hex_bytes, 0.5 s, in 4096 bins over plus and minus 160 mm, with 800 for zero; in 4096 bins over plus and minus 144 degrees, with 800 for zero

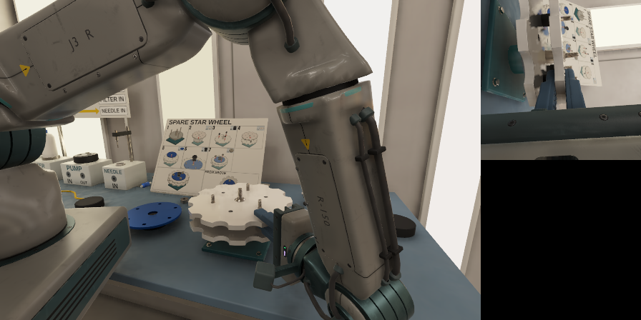R 36 216 422, -45 -1 89, 0 -100 -1, 10. Base. Camera 1172, -1 23 97, 100 2 0

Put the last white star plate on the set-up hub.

7FD7EC8007FA7FF7FEFFF800800800
